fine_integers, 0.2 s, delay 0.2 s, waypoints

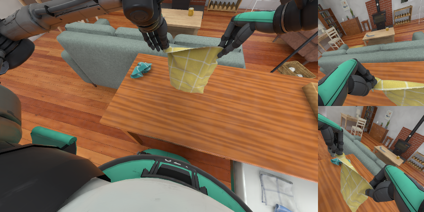R 488 -85 1054, -1 31 -95, 87 46 14, 0, tips 15 38 125, 17 51 125, 5 47 126, -13 47 122, -28 49 109. L 486 101 1053, 22 -27 -94, -88 -47 -7, 0, tips 13 -46 122, 22 -47 124, 2 -51 127, -13 -47 122, -28 -49 109. Base. Head 15 54. Camera 122 19 1278, 46 15 -87, 26 -97 -3
48840,-8489,105388,-14959,-25445,-3921,0,1469,3807,12540,1697,5056,12541,490,4701,12575,-1299,4682,12168,-2791,4898,10927,48568,10072,105300,25435,-15541,5088,0,1297,-4592,12218,2213,-4671,12449,242,-5094,12686,-1268,-4689,12176,-2762,-4902,10869,0,0,0,2627,9423

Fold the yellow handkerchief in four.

48856,-8528,105388,-15034,-25445,-3824,0,1676,6092,11665,1932,3622,11964,414,4211,12322,-1299,4677,12169,-2794,4892,10927,48535,10057,105302,25372,-15643,4989,71,1659,-5881,11666,2007,-3768,12010,418,-4272,12235,-1267,-4683,12176,-2761,-4905,10869,-29,29,0,2491,9441
